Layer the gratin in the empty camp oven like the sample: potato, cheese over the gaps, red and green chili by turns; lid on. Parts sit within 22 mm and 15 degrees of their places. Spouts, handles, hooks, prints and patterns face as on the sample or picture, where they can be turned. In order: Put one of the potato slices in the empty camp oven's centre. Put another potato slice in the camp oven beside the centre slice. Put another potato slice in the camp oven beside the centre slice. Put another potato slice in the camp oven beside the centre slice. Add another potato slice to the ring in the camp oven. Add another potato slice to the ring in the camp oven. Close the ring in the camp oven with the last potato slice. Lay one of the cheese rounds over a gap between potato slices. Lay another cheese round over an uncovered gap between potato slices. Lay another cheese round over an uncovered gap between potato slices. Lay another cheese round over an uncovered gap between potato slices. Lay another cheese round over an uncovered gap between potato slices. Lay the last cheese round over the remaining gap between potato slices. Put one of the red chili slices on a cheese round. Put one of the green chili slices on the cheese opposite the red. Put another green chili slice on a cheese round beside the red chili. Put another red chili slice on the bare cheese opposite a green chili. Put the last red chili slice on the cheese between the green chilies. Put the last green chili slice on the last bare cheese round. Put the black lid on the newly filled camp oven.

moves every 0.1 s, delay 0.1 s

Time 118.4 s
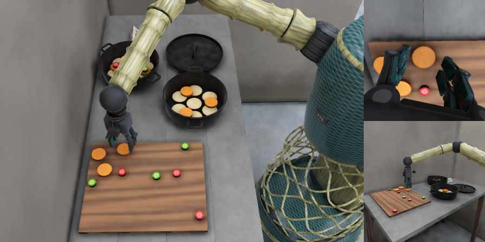C551 R449780453501600500596500472061e507687552

hold
R500507500500500501508
R500513500
R500515500
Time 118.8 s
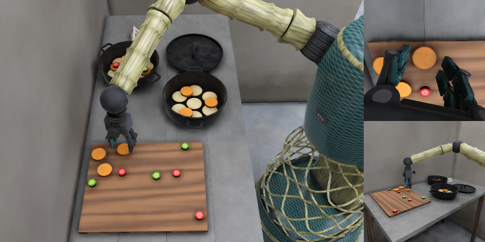C551 R449783454500600500596500472070e507687552

R500513500
R501511500
R501508500
R501504500
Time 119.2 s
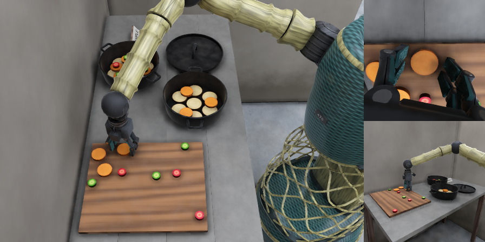C551 R449788454500600500596500472069e506689551

Re499505502
R500500500
hold
hold
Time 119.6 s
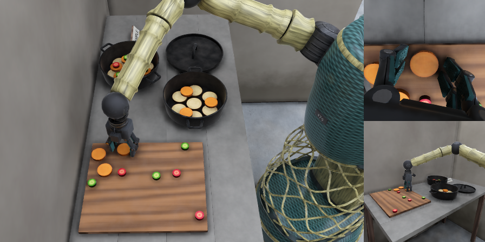C551 R449789454500600500596500472069e506690552

hold
R501499498
hold
hold
hold
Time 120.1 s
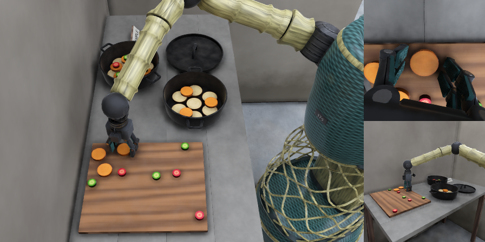C551 R449789453500600500596500472069e506690551

R500499500500500500481
hold
hold
hold
R501494500
